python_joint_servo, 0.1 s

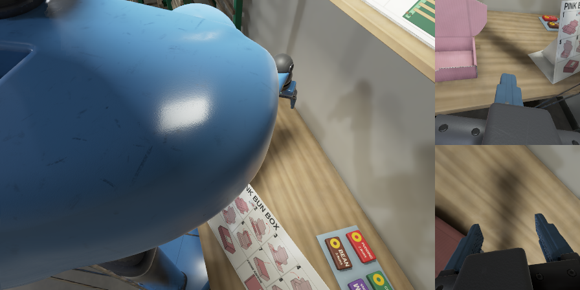R joints 24 18 111 -5 -110 -13, 521 -427 301, 26 -20 -94, -25 -96 14, 78. L joints 4 -31 125 66 -87 -85, 273 24 238, 13 -90 -41, -99 -14 0, 0. Torso joints 830. Base. Camera -220 -303 970, 58 12 -81, 18 -98 -1
right.servo_j([0.410, 0.311, 1.940, -0.087, -1.921, -0.224])
right.gripper.move(0.078)
left.servo_j([0.065, -0.544, 2.180, 1.149, -1.525, -1.483])
left.gripper.move(0.000)
torso.move(0.830)
base.move(0.000, 0.000, 0.000)

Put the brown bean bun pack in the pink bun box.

right.servo_j([0.576, 0.350, 1.797, 0.019, -1.922, -0.441])
left.servo_j([0.064, -0.545, 2.181, 1.148, -1.524, -1.483])
base.move(0.000, 0.000, 0.001)
